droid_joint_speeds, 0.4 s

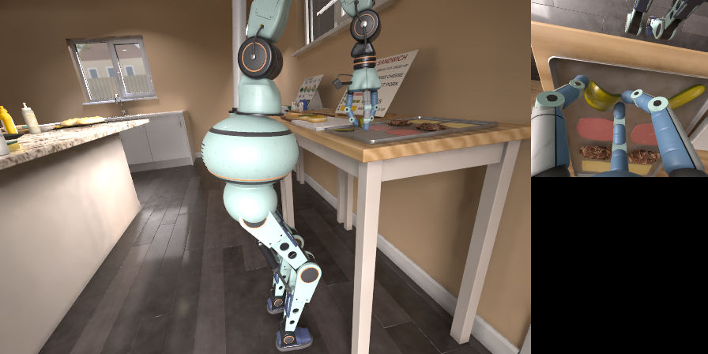R joints 31 11 141 9 22 -108, 243 -158 926, 0 0 -100, 37 93 0, 39, tips 0 -58 150, 10 6 146, -11 6 147. Torso joints 289. Base. Camera -184 -825 1028, 16 93 -32, 98 -20 -9

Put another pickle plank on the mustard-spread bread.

[-0.01, -0.10, -0.01, -0.02, 0.11, 0.08, 0.73, 0.000, 0.000, 0.000, 0.000, 0.000, 0.000, 0.000, 0.000, 0.000, 0.000, 0.000, 0.000, 0.000]
